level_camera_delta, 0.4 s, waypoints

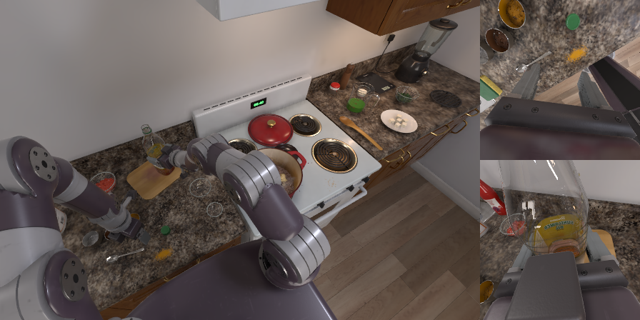R -356 726 582, -80 36 48, 52 1 86, 76. L -348 730 229, -1 100 0, 95 1 -31, 68. Camera 1803, 0 80 60, 100 0 0

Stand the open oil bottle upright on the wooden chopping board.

R493538504500501500497 L500500500500500500500
